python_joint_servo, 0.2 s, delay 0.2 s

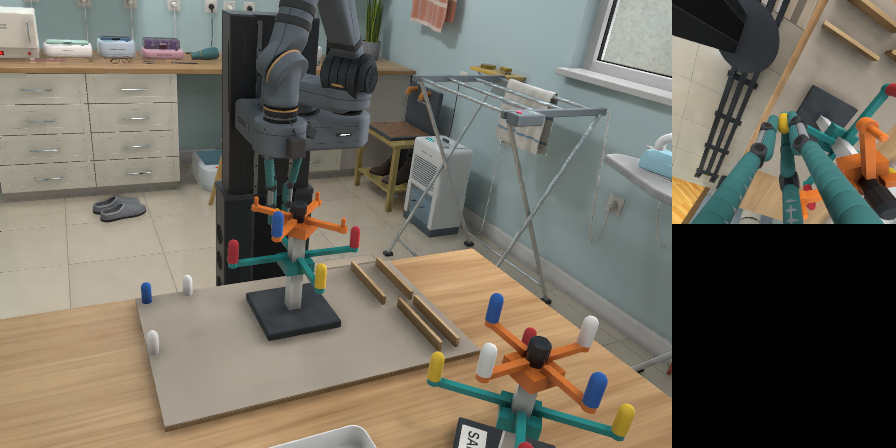R joints -35 88 23 135 -7 26 -41, 344 -121 989, 0 1 -100, 34 94 1, 18. Torso joints 858. Base. Camera 1320 -473 1467, -81 40 -43, 41 91 9
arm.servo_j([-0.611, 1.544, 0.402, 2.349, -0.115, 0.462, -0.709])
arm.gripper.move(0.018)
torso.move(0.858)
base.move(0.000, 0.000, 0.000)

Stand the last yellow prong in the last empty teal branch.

arm.servo_j([-0.604, 1.486, 0.401, 2.312, -0.215, 0.536, -0.606])
arm.gripper.move(0.009)
